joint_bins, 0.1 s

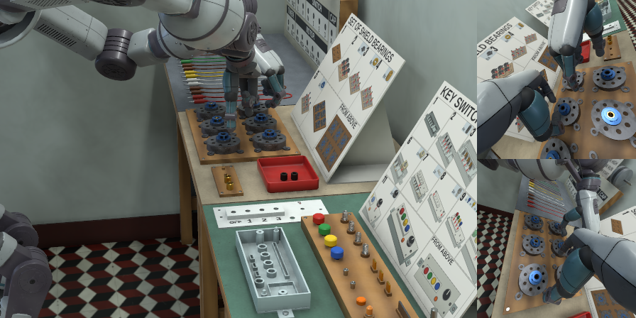R joints -13 111 24 123 95 -30 -4, 596 -309 72, -4 -4 -100, 69 73 -5, 68, tips 21 -2 153, 21 118 154, 9 54 93. L joints 81 6 -51 94 51 -81 -6, 696 -221 55, 0 0 -100, -36 93 0, 13, tips 24 -34 133, 26 -82 135, 9 -54 93. Torso joints 392. Base. Camera -86 -1876 707, 36 84 -40, 92 -40 -1

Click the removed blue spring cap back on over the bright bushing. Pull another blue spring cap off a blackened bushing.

126 131 129 127 128 130 129 145 128 128 128 128 128 128 128 128 128 127 128 127 128 127 129 128 28 128 128 128 128 128 128 128 128 128 128 128 128 128
